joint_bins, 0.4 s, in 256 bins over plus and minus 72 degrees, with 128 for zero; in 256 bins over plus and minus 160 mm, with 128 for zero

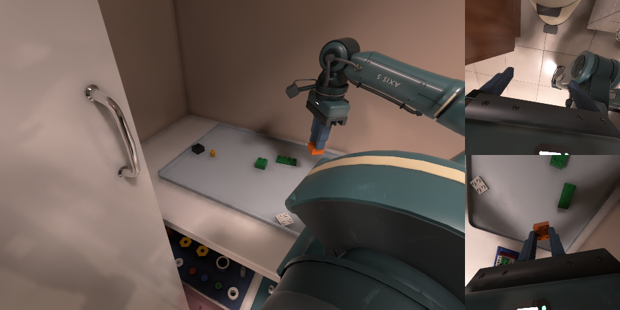R joints 87 115 -74 107 -85 103 -55, 224 -578 907, -1 -1 -100, 74 -68 0, 25. L joints -46 14 -2 125 1 -80 -161, 133 283 528, 0 13 -99, 13 -98 -13, 110. Torso joints 263. Base. Head -50 36. Camera 86 -67 1207, 52 -62 -58, -77 -64 0

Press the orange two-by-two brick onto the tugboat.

123 158 130 150 136 122 152 31 128 128 128 128 128 128 128 255 128 128 128 128 128 128
